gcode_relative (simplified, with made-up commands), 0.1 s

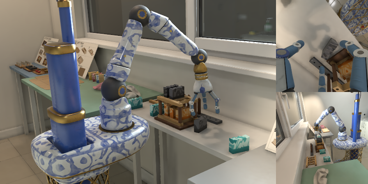R 453 -157 108, 3 -13 -99, -25 96 -13, 108, tips 0 -62 147, 53 31 147, -54 31 147. Base. Camera -615 -1195 627, 53 80 -27, 82 -57 -5

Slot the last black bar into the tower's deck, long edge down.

G91 G1 X0.5 Y-0.2 Z-4.6 A0.0 B0.0 C0.3 S108.2
